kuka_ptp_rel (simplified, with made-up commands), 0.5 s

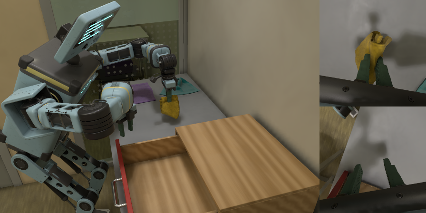R joints 135 33 -100 129 98 -80 125, 365 -102 108, -1 0 -100, 51 86 0, 44. L joints 128 33 -92 94 -84 93 -100, 541 158 132, -1 2 -100, -32 95 2, 12. Torso joints 345. Base. Camera 637 -1071 793, -10 86 -50, 99 9 -5

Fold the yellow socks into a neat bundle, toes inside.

R: PTP_REL {A1 -0.54, A2 -0.12, A3 -0.44, A4 -0.04, A5 -0.58, A6 0.32, A7 0.08}
L: PTP_REL {A1 -3.47, A2 -17.21, A3 -5.98, A4 -16.83, A5 -2.30, A6 3.63, A7 -0.10}
L: GRIP(6.4)
SET_torso({t1 4.0})
